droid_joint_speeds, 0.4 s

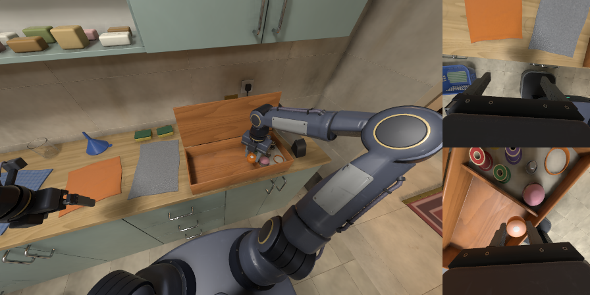R joints 46 19 52 108 -38 67 74, 404 -275 125, 0 1 -100, -79 -61 0, 42. L joints -29 -23 -33 115 -32 70 1, 314 362 221, 25 0 -97, 0 -100 0, 110. Torso joints 505. Base. Head -16 49. Camera 46 -22 657, 63 -19 -75, -28 -96 0

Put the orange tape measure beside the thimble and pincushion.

[0.49, -0.06, -0.11, -0.25, 0.09, 0.00, -0.74, 0.65, 0.00, 0.00, 0.00, 0.00, 0.00, 0.00, 0.00, 0.00, 0.001, 0.000, 0.000, 0.000, 0.00, 0.00]
